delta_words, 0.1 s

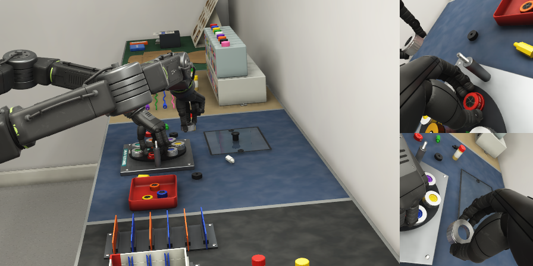R -66 490 1673, 0 100 0, 31 0 95, 29, tips 12 18 105, 20 60 105, 5 59 105, -8 36 47, -18 35 43. L -166 567 1698, 0 100 0, -91 0 42, 28, tips 13 -19 105, 20 -60 106, 5 -59 105, -8 -34 56, -18 -33 50. Base. Camera 604, -2 29 96, 100 7 0

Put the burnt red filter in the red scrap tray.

R right 0 tipaway 0 close 16t502520495i499489497m500491496r500500500l501499501 L right 0 open 1t500500500i500500500m500500500r500500500l501500500 B500500500
